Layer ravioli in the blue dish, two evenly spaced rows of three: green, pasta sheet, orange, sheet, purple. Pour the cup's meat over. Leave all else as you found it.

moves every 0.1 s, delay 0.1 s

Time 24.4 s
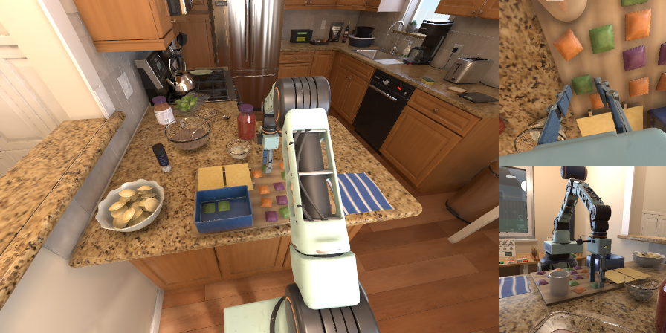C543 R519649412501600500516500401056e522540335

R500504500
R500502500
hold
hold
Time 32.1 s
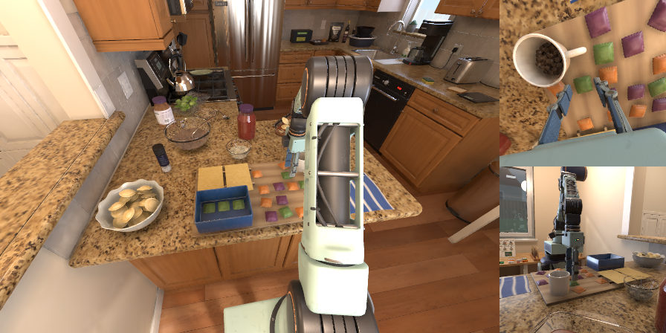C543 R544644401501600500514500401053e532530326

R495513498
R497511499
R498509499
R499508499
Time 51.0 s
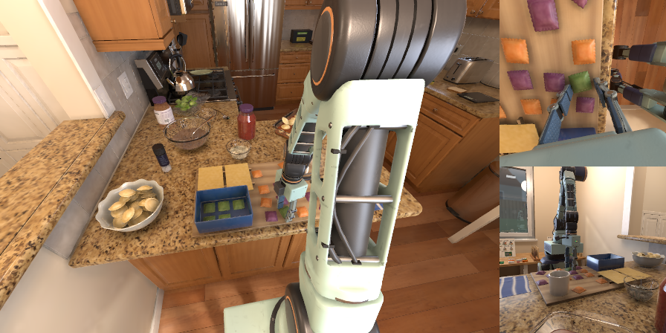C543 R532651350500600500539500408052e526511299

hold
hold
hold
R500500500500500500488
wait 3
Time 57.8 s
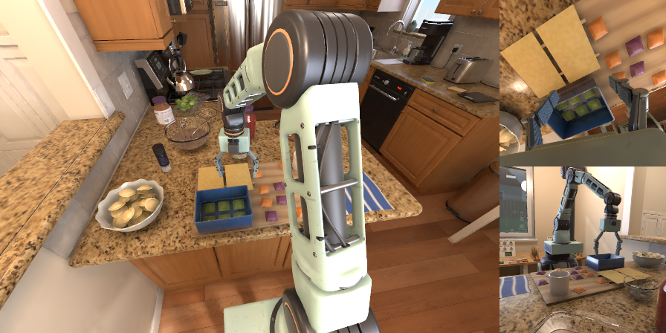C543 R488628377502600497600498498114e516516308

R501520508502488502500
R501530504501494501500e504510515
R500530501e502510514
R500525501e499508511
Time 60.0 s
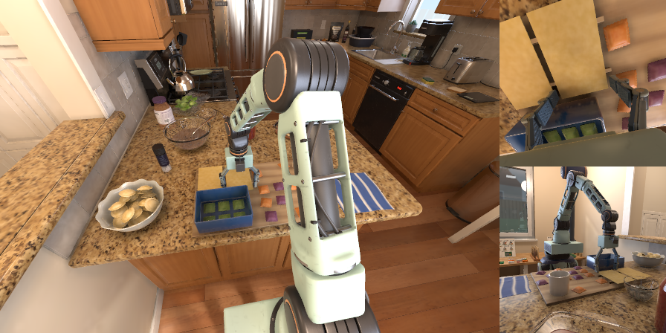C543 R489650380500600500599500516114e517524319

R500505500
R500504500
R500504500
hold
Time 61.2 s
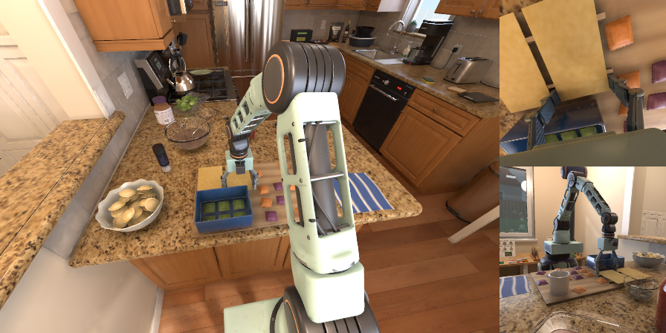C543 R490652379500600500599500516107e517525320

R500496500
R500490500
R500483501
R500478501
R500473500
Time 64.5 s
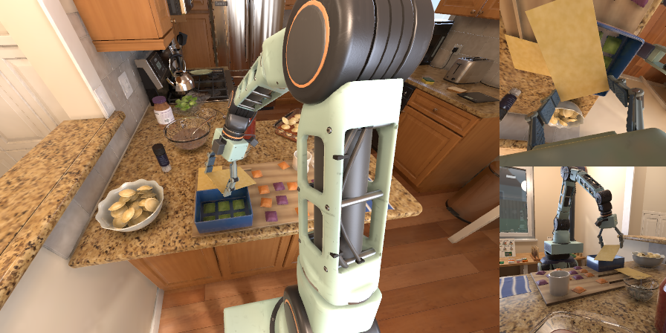C543 R471620358467593486560510421107e521510298

R490495488495517504500
R489494488494517504500
R489494488495517504500
R491495489496515503500
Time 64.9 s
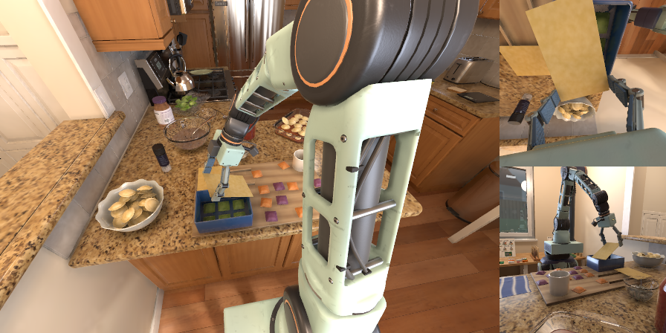C543 R467618353458590489536506407107e521508292

R492496490496512503500
R494497493497509502500
R496498496498506501500
hold
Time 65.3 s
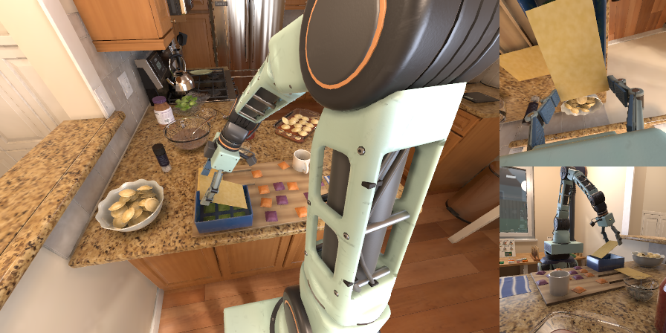C543 R463616349453588493518502402107e522506286

hold
R500500500
hold
hold
R500508500500500499500
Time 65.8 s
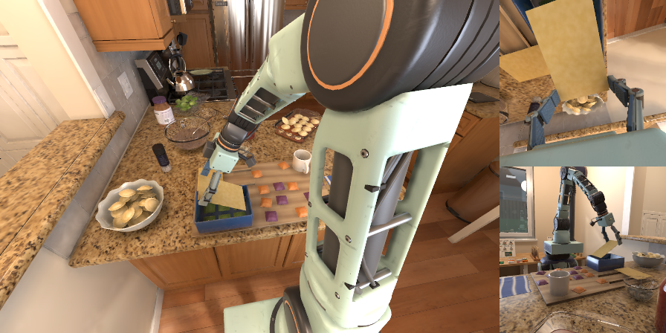C543 R463616349452588494515501401107e522506286

R501517500500500498500
R501522500499500498500
R501521500499500498500
R500520500
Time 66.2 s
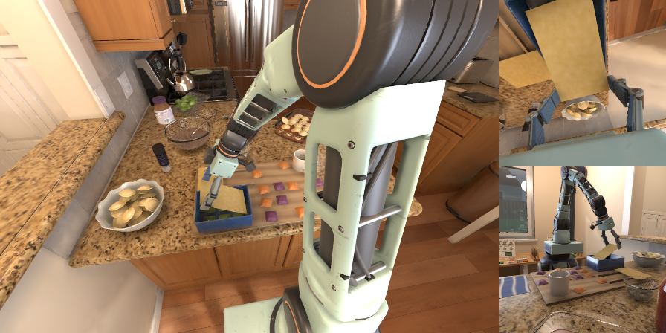C543 R463623349454589493515500401107e521507289

R500518499
R500516499
R501513500
R501511500
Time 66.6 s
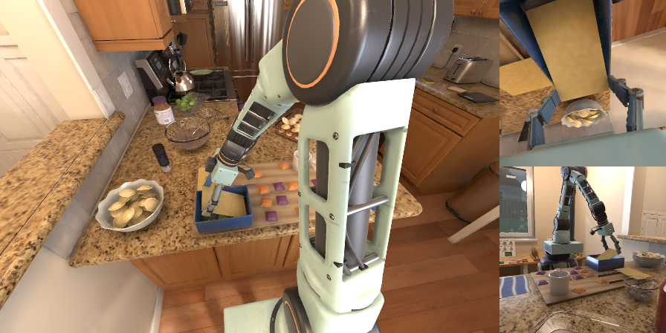C543 R463631348455589492516500401107e520509295

R500509500
R500506500
R500504500500500499507
R500503500
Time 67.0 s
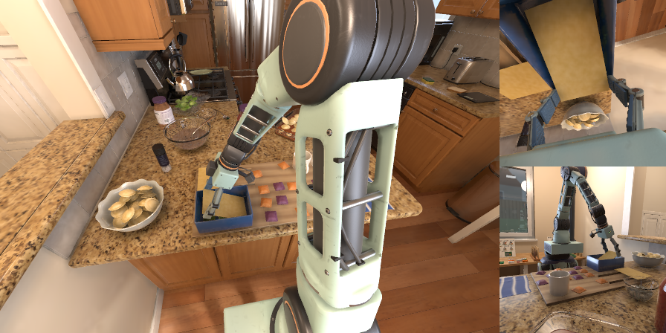C543 R463634348455589493516500401107e520510297

hold
hold
hold
hold
R506490501
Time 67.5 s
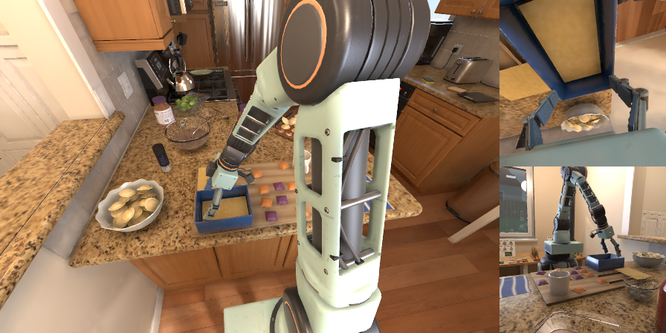C543 R463635348456589493516500401114e519510298

R513481503500501500500
R525479506501503497500
R536482510500504492500
R544490513500506489500
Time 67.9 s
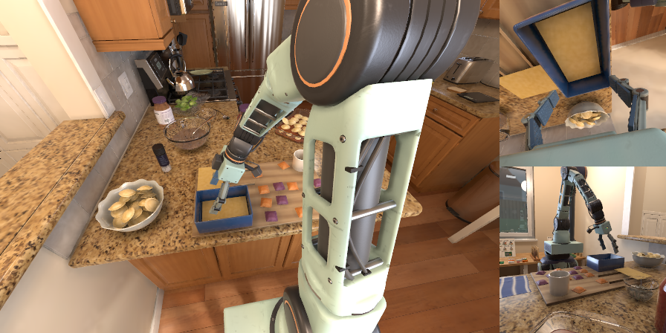C543 R471628350458591495513500401114e521508292

R548499514500507487500
R550504514500508485500
R550504515500508485460
R550505515500508485460
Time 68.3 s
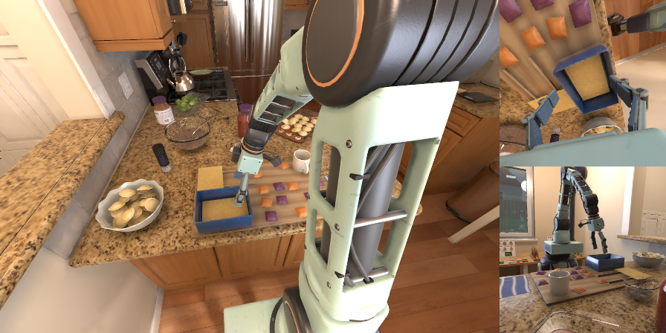C543 R492627356476597498501499400114e522507289

R548509514500508485460
R542518512500507487460
R532527510500506490464
R522530506501504493500
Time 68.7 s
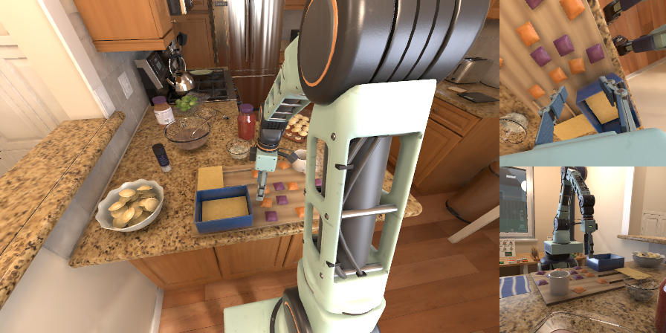C543 R511632362494600500490499401069e522508293

R512528503501502495500
R505521501
R501515501
R500507500
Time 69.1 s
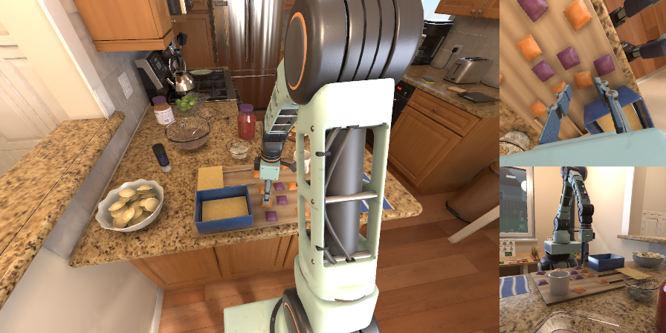C543 R516643363500600500487500401054e520512300

hold
hold
R500500500
R500501500
R500506499e503502504
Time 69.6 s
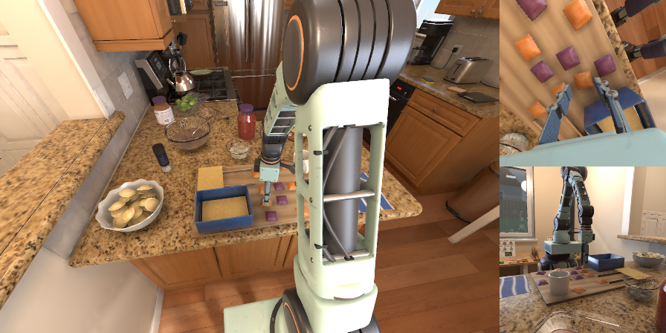C543 R516644363500600500487500401054e520512302

R500511498
R501512499500499500500
R500511499
R500510499
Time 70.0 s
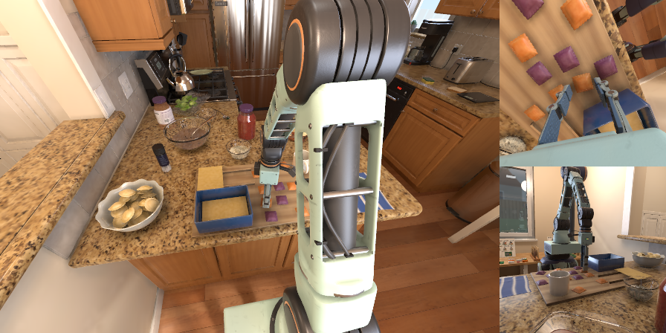C543 R516647363500600500488500401054e520513304

R500508500
R500506500
R500504500
hold
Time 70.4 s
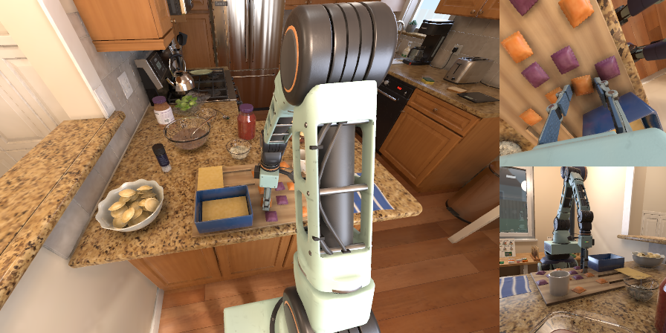C543 R516651363500600500488500401054e520515306

hold
hold
R500501500500500500486
hold
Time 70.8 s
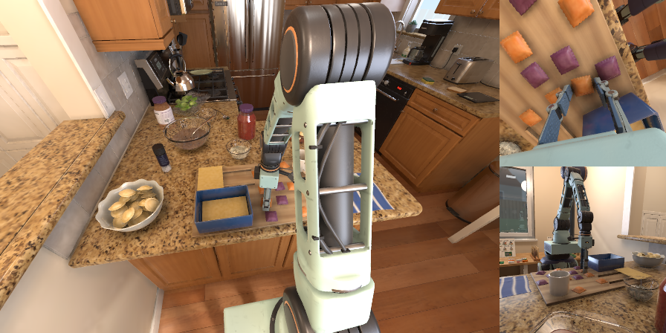C543 R516651363500600501488501401054e520515306

hold
hold
hold
hold
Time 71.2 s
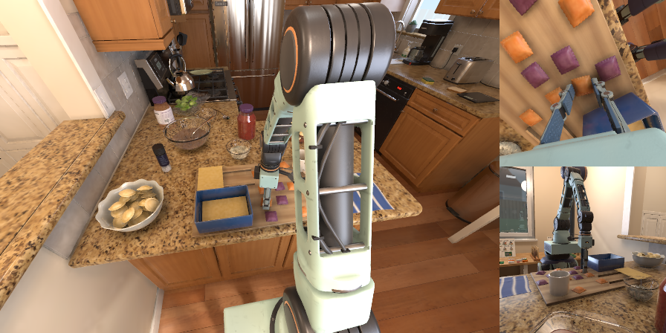C543 R516651363500600501488501401042e520515306

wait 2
R499489500
R498474499
R494459499501499500500
R487453497501498500500
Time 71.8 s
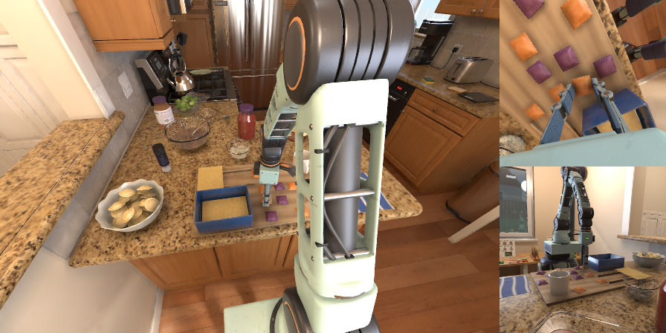C543 R515644362500600501488501401042e520513302

R474457494503496500500
R461467490505494500500
R451481487506493500500
R447490487506492500500
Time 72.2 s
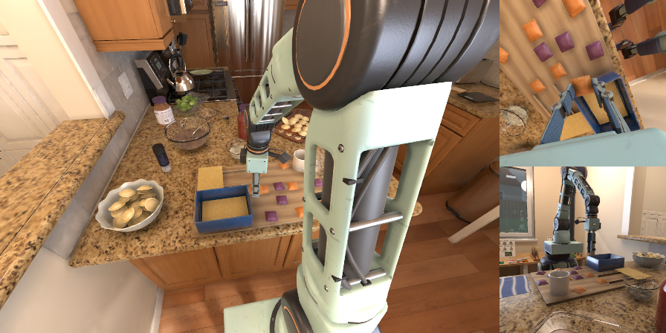C543 R502627359500600507495507400042e520507288

R445496486506492500500
R446496487506492501500
R447496487507492501500
R450497487506493501500
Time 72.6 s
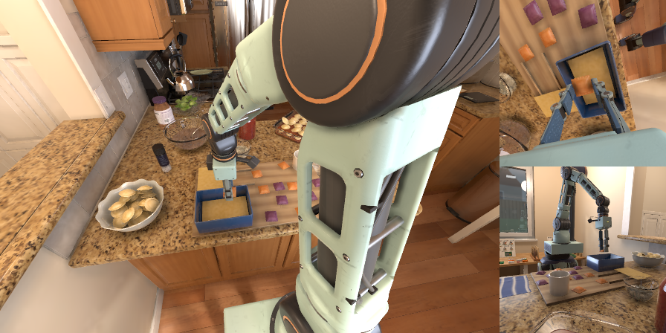C543 R479625354499599517507517402042e517505282

R457502490505494501500
R466507494504495501500
R480511498503497500500
R492512501
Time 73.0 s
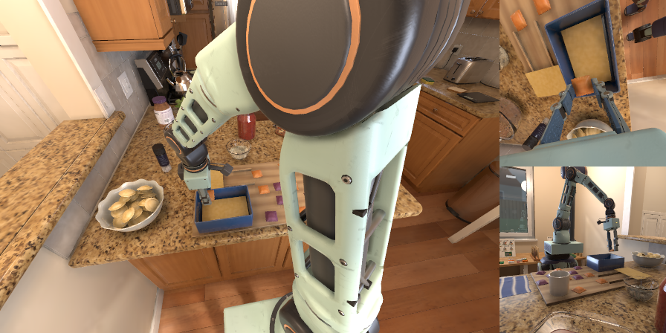C543 R462626350497597524515524404042e512506281

R498508501
R501503501
R501500500
hold
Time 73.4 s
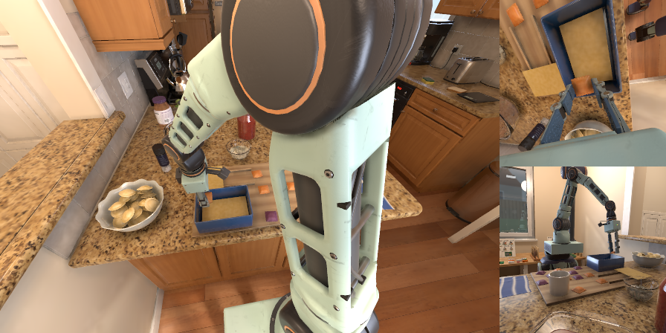C543 R461629350497597524516525404042e509507283

hold
R500510502
R499521505
R499525506
R499522506
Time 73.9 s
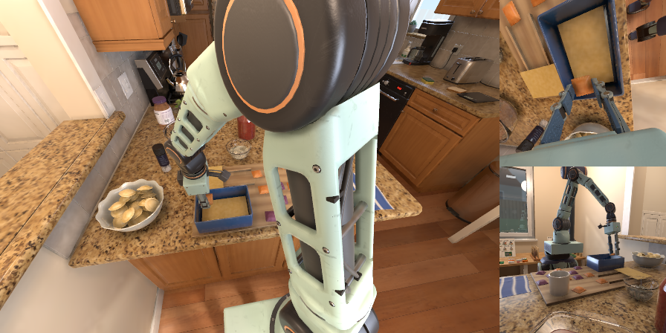C543 R461634351497597524515524404042e507508286

R499518504500499501500
R499515504
R500511503
R500507502500500500505
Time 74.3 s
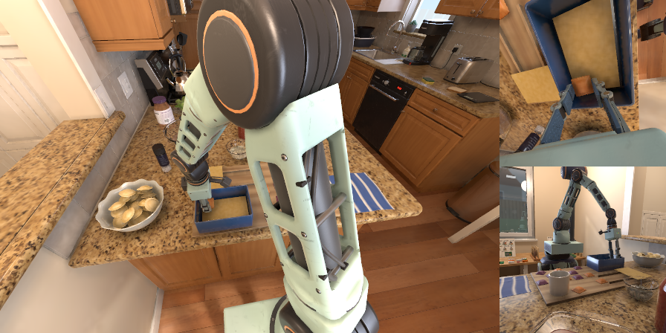C543 R460641353496597524516524404042e503511291

R500503500
R500501500
hold
hold
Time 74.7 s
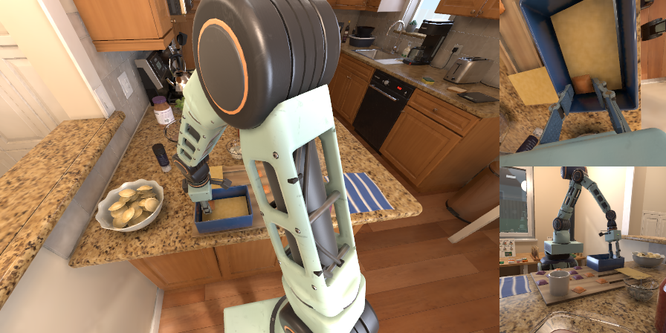C543 R460644354496597524516524404047e502512293

hold
R500488497
R501475494
R505463492
R511458495499500500500
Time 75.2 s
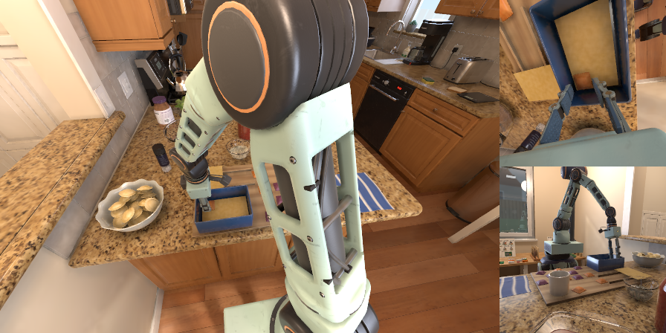C543 R461637352496597524516524404047e505510289

R525469506497500499500
R538484518495500499500
R545497525493500499500
R547502527493500499509
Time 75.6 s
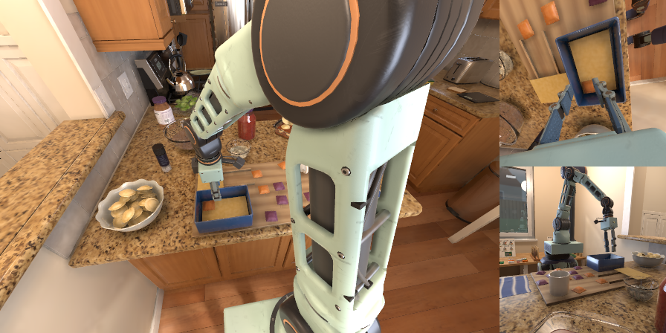C543 R473625356497598519516520403047e514506283

R548504528494500499500
R548504528494500499500
R547506527494500498500e510509526
R546509527494500498500
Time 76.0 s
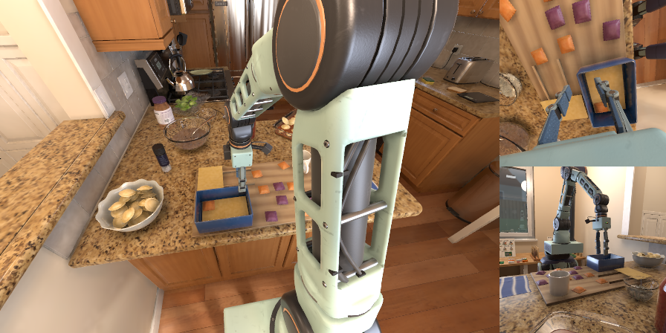C543 R494627368498600509517509402056e517508291

R541516524495500499500
R536524520496500499500
R526528514
R517527510499500499500
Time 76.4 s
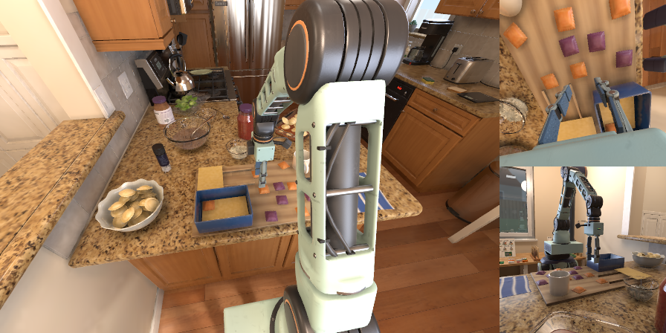C543 R511635378499600501517501401056e521514305

R508521505
R503515502
R501508500
R500502500
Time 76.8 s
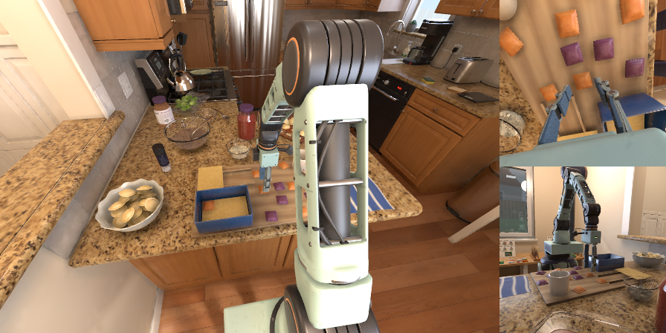C543 R514643379500600500517500401056e522518312

hold
hold
R500506500
R501511500
R501513500
